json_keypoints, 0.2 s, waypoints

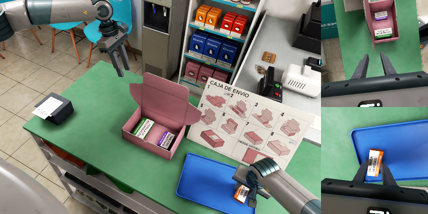R 568 -431 18, 21 -1 -98, 9 100 1, 39. L 694 195 258, 1 -28 -96, -100 -2 0, 40. Base. Camera 83 -266 888, 60 27 -75, 47 -88 6
{"right": {"points": [542.8, -428.8, 135.7, 565.3, -459.8, 18.3, 570.8, -401.2, 18.6]}, "left": {"points": [693.5, 228.5, 372.7, 664.3, 194.1, 257.6, 724.0, 195.2, 257.6]}, "base": [0.0, 0.0, 0.000]}

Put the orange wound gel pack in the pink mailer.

{"right": {"points": [542.9, -426.3, 155.4, 565.6, -455.5, 37.8, 570.8, -400.2, 38.3]}, "left": {"points": [693.5, 228.6, 372.7, 664.3, 194.2, 257.6, 724.1, 195.3, 257.6]}, "base": [0.0, 0.1, 0.000]}
